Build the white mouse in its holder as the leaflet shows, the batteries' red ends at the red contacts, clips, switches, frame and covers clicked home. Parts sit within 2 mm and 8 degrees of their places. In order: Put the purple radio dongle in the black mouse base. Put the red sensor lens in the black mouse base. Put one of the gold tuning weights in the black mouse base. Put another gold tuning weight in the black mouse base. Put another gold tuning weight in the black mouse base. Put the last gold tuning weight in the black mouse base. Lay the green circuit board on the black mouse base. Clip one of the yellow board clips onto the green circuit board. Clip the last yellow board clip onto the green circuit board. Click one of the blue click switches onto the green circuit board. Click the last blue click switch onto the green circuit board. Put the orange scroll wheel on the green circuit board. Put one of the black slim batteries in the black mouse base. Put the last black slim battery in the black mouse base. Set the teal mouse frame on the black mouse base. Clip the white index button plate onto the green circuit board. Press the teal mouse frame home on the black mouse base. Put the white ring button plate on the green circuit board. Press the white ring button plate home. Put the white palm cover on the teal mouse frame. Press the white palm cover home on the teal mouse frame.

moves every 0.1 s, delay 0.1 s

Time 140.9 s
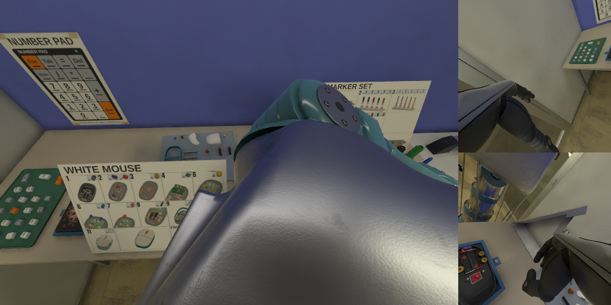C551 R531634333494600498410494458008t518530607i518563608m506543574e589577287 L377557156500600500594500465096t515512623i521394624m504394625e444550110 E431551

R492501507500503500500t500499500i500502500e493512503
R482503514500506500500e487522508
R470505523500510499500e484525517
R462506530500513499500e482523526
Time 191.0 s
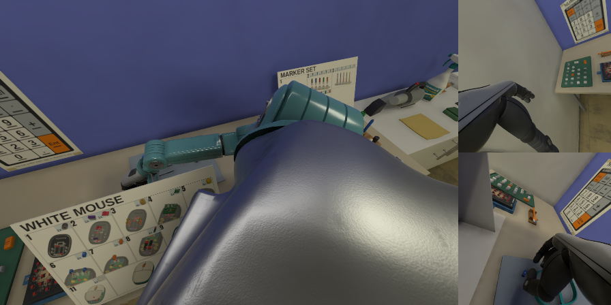C551 R422652323499599488400500510006t517532606i518562608m507543574e518597338 L377556156500600500594500465096t515512623i521394624m504394625e444551110 E431551

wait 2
R501505500t500497500i499503499
R502511499500501500500
R501513499i499503500
R500512499
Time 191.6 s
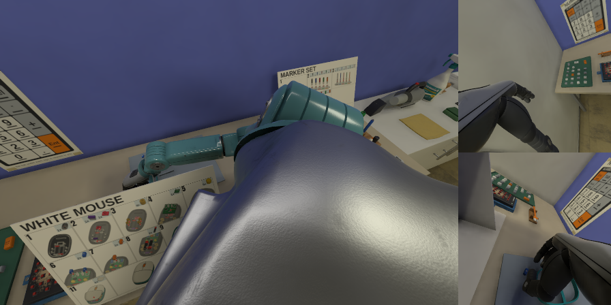C551 R423654323499599488401500510009t517529606i518564607m507543574e519598338 L377556156500600500594500465096t515512623i521394624m504394625e444551110 E431551

R500511500
R500510500
hold
hold
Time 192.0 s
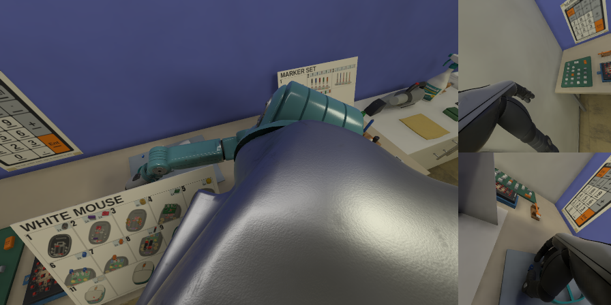C551 R423659323499599488401500510011t517529606i517565608m507543574e519599336 L377556156500600500594500465096t515512623i521394624m504394625e444551110 E431551

R500500500
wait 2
Rt500505500i500495500
hold
Ri501495500
Ri501495500
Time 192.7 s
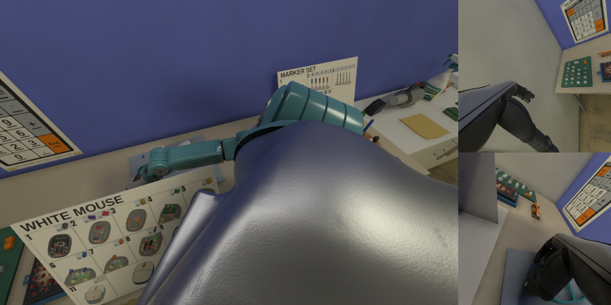C551 R423660323499599488401500511006t517532606i518562608m507543574e519599336 L377556156500600500594500465096t515512623i521394624m504394625e444551110 E431551

Rt500501500i500495500
Rt500501500i500495500
Rt500499500i500499499
Rt501501499i501498498m500500499
